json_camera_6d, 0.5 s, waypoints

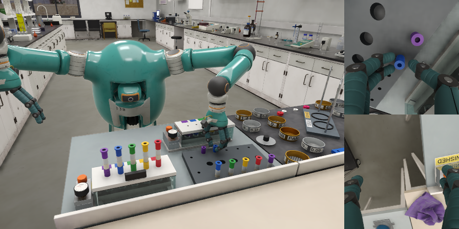R -457 12 668, 0 91 41, 99 -6 14, 126, tips 0 -75 146, 12 74 147, -12 74 147. L 165 118 899, 2 92 39, -66 -28 70, 21, tips 0 20 145, 12 -19 147, -12 -19 146. Camera 527, 1 -91 -41
{"right": {"position": [-0.457, 0.012, 0.668], "rotation": [-0.149, -0.405, 0.902, 0.989, -0.060, 0.137], "gripper": 0.126, "thumb": [0.000, -0.075, 0.146], "index": [0.012, 0.074, 0.147], "middle": [-0.012, 0.074, 0.147]}, "left": {"position": [0.165, 0.118, 0.899], "rotation": [-0.754, 0.269, -0.599, -0.656, -0.280, 0.701], "gripper": 0.021, "thumb": [0.000, 0.020, 0.145], "index": [0.012, -0.019, 0.147], "middle": [-0.012, -0.019, 0.146]}}

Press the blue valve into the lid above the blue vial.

{"right": {"position": [-0.457, 0.012, 0.668], "rotation": [-0.149, -0.405, 0.902, 0.989, -0.060, 0.137], "gripper": 0.126, "thumb": [0.000, -0.075, 0.146], "index": [0.012, 0.074, 0.147], "middle": [-0.012, 0.074, 0.147]}, "left": {"position": [0.166, 0.119, 0.899], "rotation": [-0.757, 0.266, -0.597, -0.653, -0.279, 0.704], "gripper": 0.010, "thumb": [0.000, 0.014, 0.145], "index": [0.012, -0.011, 0.147], "middle": [-0.012, -0.012, 0.147]}}
